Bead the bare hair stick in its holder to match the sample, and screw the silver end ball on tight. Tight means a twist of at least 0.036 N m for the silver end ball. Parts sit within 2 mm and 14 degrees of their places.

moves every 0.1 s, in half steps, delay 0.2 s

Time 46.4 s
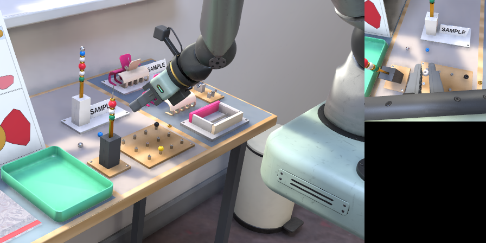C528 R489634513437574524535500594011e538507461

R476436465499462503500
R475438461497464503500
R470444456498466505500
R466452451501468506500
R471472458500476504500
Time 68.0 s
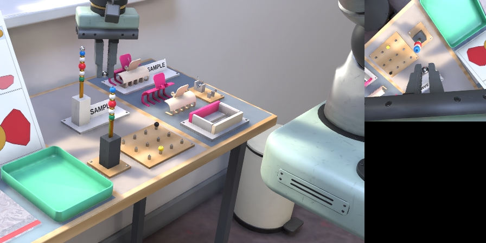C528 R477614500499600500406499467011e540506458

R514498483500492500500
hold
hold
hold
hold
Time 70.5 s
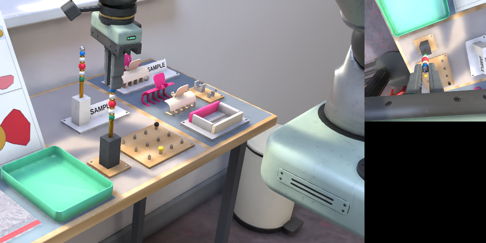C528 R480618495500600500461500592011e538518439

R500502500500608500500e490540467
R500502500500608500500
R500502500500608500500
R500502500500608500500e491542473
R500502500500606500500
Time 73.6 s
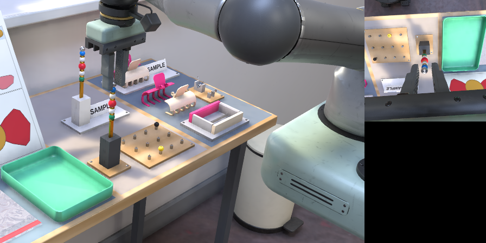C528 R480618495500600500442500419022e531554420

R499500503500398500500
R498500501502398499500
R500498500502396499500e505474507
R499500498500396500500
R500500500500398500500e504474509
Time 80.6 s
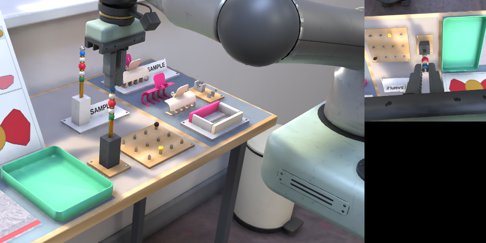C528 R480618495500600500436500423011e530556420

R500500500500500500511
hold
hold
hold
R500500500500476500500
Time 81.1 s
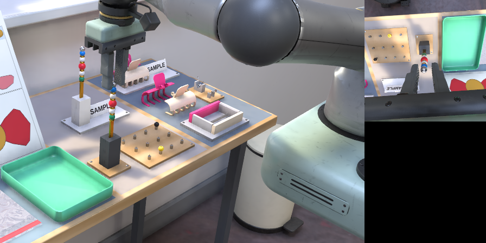C528 R480618495500600500436500423022e530556420

R500500500500434500500
R500500500500406500500e503482503
R500500500500398500500
R500500500500396500500
R500500500500396500500e503476507
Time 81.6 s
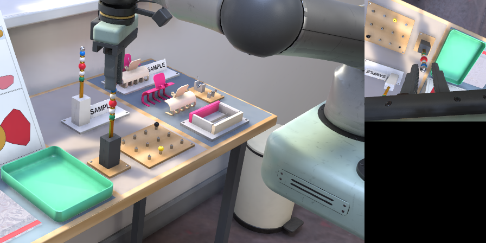C528 R480618495500600500495500400022e531552421

R500500500500398500500
R500500500500398500500
R501500502500396500500e504474509
R500500500500396500500
R500500500501398502500
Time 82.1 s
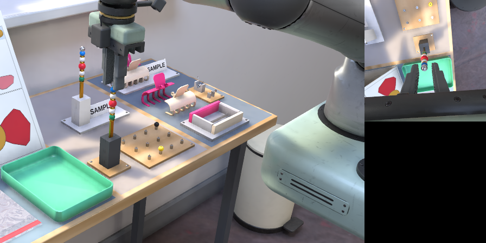C528 R480618495500600499581499442022e532544423

R501498502501398502500e508470509
R500500500502398499500
R499500498502398499500
R500500500500396500500e507466517
R500500500500396500500
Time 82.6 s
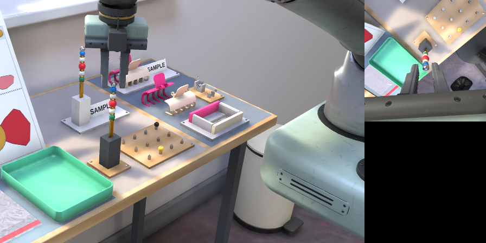C528 R480618495500600500593500537022e534535427

R498500501500398500500
R500500500500398500500e508466523
R500500500500396500500
R500500500500396500500e509466527
R501498502500398500500
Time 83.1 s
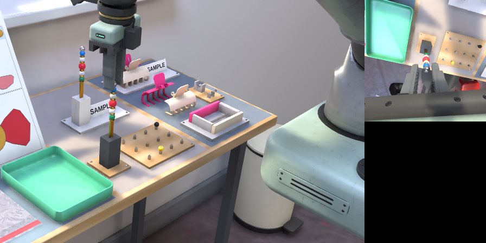C528 R480618495500600500519500598022e536525433

R500498500500398500500
R500500500500398500500e507466532
R500500500500398500500
R500500500500396500500
R500500500499396498500e507472536
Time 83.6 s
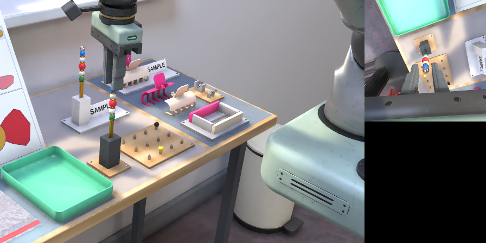C528 R480618495500600501428499569022e539515442

R500500500499398498500
R500500500500398500500
R500498500498398501500e509476535
R499498498500398500500
R500500500500422500500
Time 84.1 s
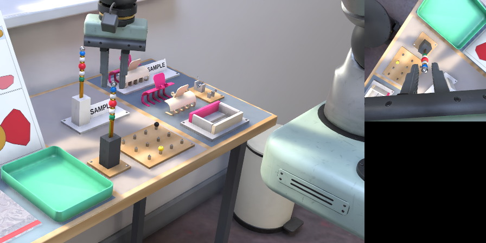C528 R480618495500600500403500476022e541507453

R503500501500464500500
hold
hold
hold
R500500500500500500486
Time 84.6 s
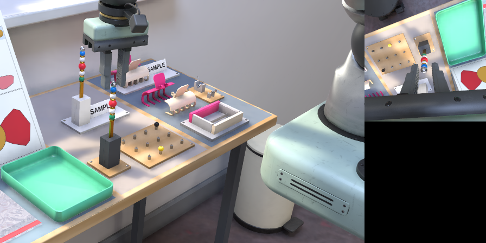C528 R480618495500600500418500443022e542505457

hold
hold
hold
R500500500500524500500
R500500500500566500500
R500500500500594500500e491524463
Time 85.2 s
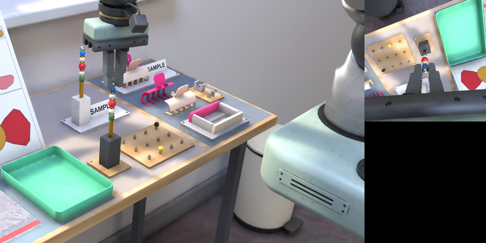C528 R480618495500600500416500446011e542505456

R500500500500602500500
R500500500500602500500
R500500500500602500500e489530459
R500500500500604500500
R500500500500604500500
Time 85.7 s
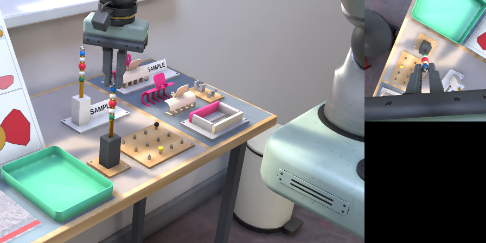C528 R480618495500600500406500533011e540512445

R500500500500602500500e491536463
R500502500500602500500
R500502500500602500500
R500500500500604500500e491538469
R500500500500604500500
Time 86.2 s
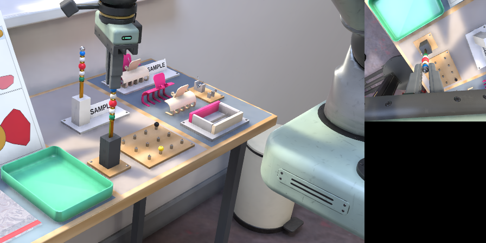C528 R480618495500600500477500597011e537521436

R502500499500602500500e491540473
R502500499500602500500
R502500499500602500500
R500500500499602498500e490538481
R499500498499604498500
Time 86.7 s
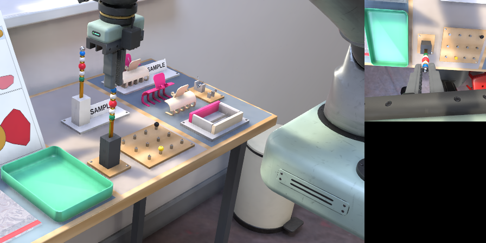C528 R480618495500600500569500572011e535532428

R499500498500604500500
R502500499500602500500e493536483
R500500500500602500500
R499500498500602500500
R499500498500604500500e493532490
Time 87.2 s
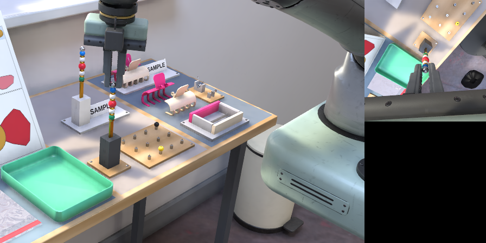C528 R480618495500600500598500480011e533542424

R499500498500604500500
R499500498498602501500e494530492
R500500500498602501500
R497500499500604500500
R497500499500604500500e494526496
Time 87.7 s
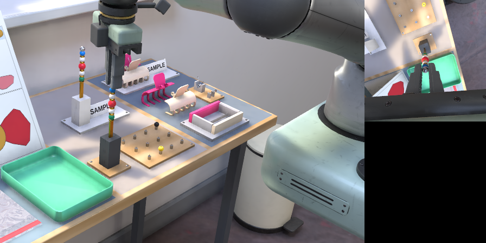C528 R480618495500600500537500407011e531550421

R500500500498602501500
R500500500498602501500e494526496
R500500500500580500500
R500502500500536500500
R500502500500508500500
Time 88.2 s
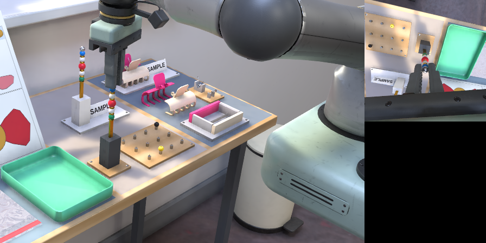C528 R480618495500600500443500418011e530557420

hold
hold
R500500500
R500500500500500500511
hold
hold
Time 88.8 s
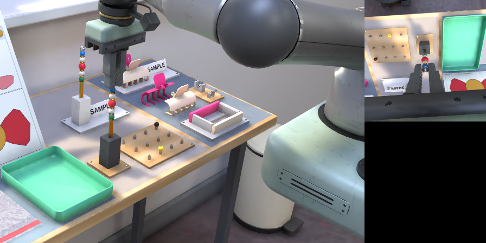C528 R480618495500600500436500423011e530557420

hold
R500500500500476500500
R500500500500434500500
R500500500500406500500e502480506
R500500500500398500500
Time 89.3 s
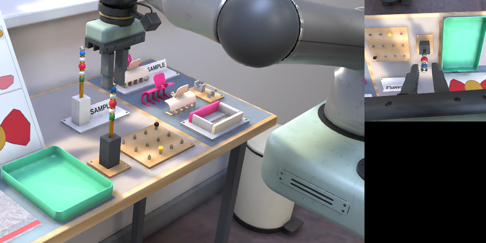C528 R480618495500600500449500414022e530554420

R500500500500396500500e503476507
R500500500500396500500
R500500500500398500500e503476507
R500498500500398500500
R500500500500396500500
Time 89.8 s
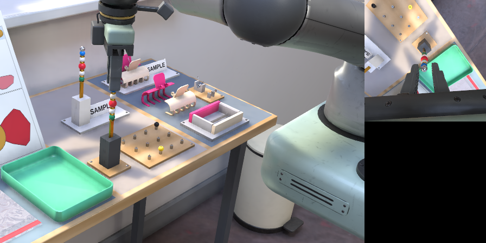C528 R480618495500600500543500410022e531548422

R500500500502396499500e506474508
R500500500500398500500
R500500500500398500500e507470510
R501500502500398500500
R500500500500398500500e507470512
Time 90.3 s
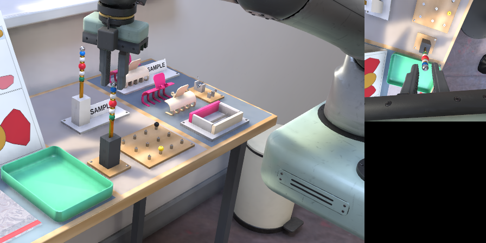C528 R480618495500600499599500488022e533539425

R500498500501396502500
R500500500500396500500
R500500500500396500500e507466521
R500500500500398500500
R500500500500398500500
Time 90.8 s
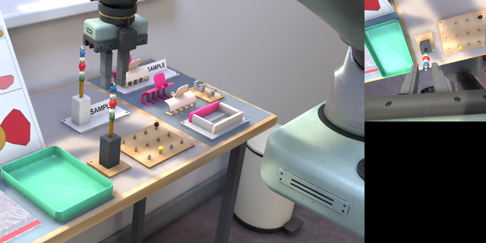C528 R480618495500600500564500577022e535530430

R500498500500398500500e508466525
R500498500500398500500
R499500498500396500500
R500500500500396500500e507466532
R500500500500398500500
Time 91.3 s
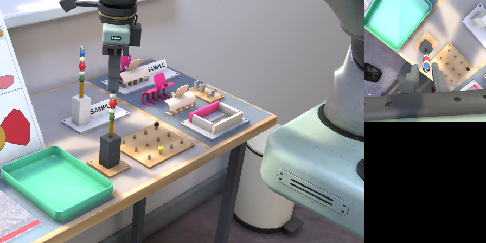C528 R480618495500600500470500595022e538519438

R500500500500398500500
R501500502500398500500e509470537
R500500500500396500500
R499500498500396500500e507474536
R500498500499398498500
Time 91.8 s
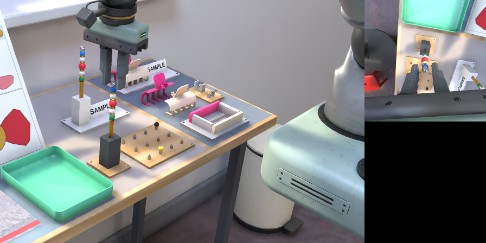C528 R480618495500600501403500526022e540511448

R500500500499398498500
R500500500500422500500
R500500500500464500500
hold
R501500502
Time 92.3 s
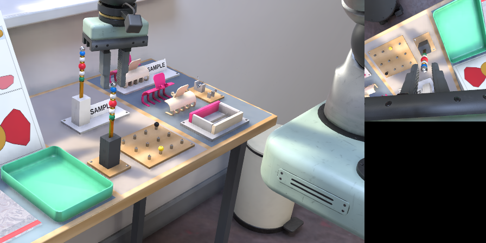C528 R480618495500600500417500444022e542505456

hold
hold
R500500500500500500486
hold
hold
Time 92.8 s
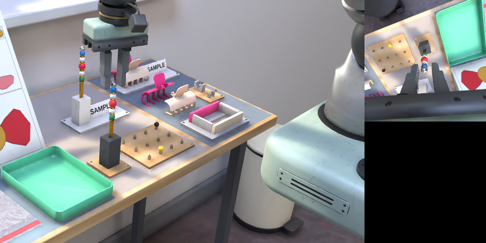C528 R480618495500600500418500443022e542505457

hold
R500500500500508500500
R500500500500544500500e497512477
R500500500500584500500
R499500498500600500500
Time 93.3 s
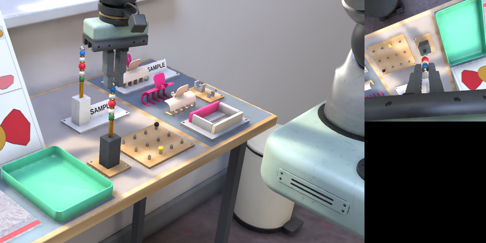C528 R480618495500600500414500450011e541506455

R500500500500602500500e493528457
R500500500500604500500
R499500498500602500500
R500500500500602500500e492532462
R500500500500604500500
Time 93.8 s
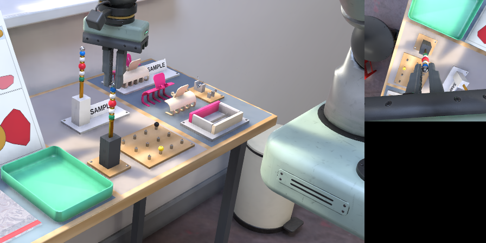C528 R480618495500600500409500542011e539514444

R500502500500604500500
R500502500500602500500e490538465
R502500499500602500500
R502500499500602500500
R500500500500602500500e490540472
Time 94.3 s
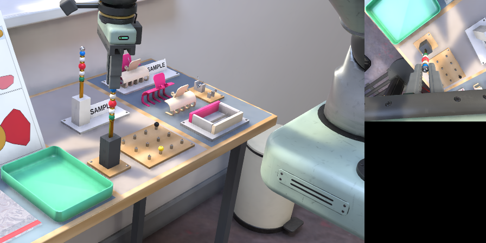C528 R480618495500600500487500599011e537524434

R500500500500602500500
R500500500500604500500
R500500500499604498500e491538478
R500500500499602498500
R500500500500602500500
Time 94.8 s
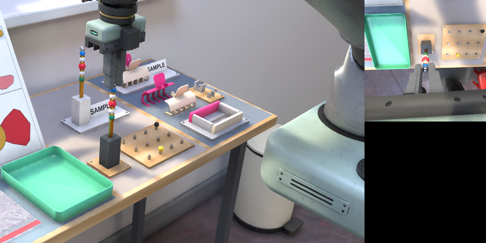C528 R480618495499600500576501564011e534534427

R500500500500604500500e493538483
R499500498500604500500
R499500498499602498500
R500500500499602498500e493530490
R500500500500604500500
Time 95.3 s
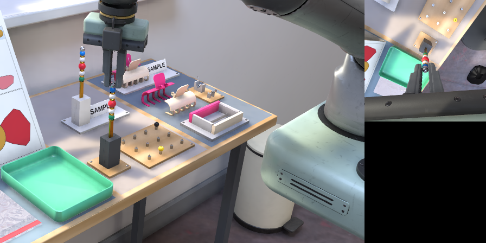C528 R480618495499600500596500470011e533543423

R499502498500602500500e495532489
R500502500500602500500
R499502498500604500500e495528493
R500500500500604500500
R500500500500602500500e494526496
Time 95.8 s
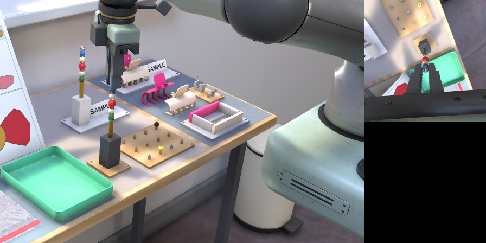C528 R480618495500600500527500404011e531551421

R500500500498602501500
R500500500498596501500e495522498
R500500500500558500500
R500500500500520500500
R500500500
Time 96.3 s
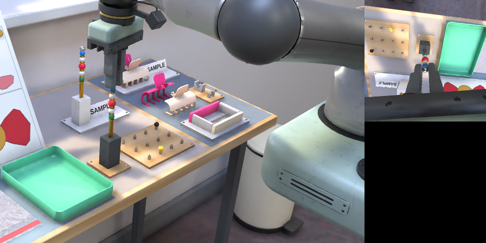C528 R480618495500600500439500421011e530557420

hold
R500500500500498500511
hold
R500500500500492500500
R500500500500456500500
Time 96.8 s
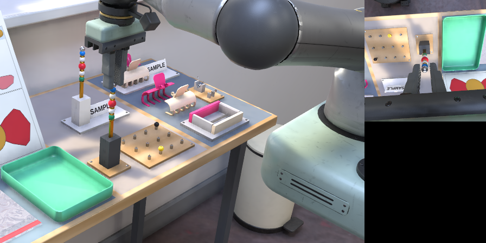C528 R480618495500600500436500423022e530557420

R500500500500418500500
R500500500500400500500e503480503
R500500500500396500500
R500500500500396500500
R500500500500398500500e504478505
